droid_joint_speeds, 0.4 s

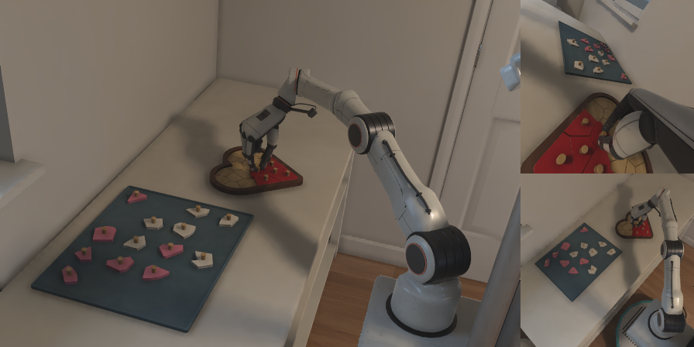R joints 48 59 40 4 106 -133, 626 -428 821, 0 2 -100, 67 74 1, 0, tips 21 51 177, 22 82 178, 9 63 92, -15 60 81, -31 59 74. Torso joints 364. Base. Camera 157 1191 1775, 24 -83 -50, -95 -31 7

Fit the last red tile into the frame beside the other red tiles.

[-0.01, 0.01, -0.04, -0.01, 0.02, 0.01, 0.98, 0.000, -0.020, 0.004, -0.004, 0.022, 0.006, 0.000, 0.000, 0.000, 0.000, 0.000, 0.000, 0.000, 0.000, 0.000, 0.000, 0.000, 0.000, 0.000]
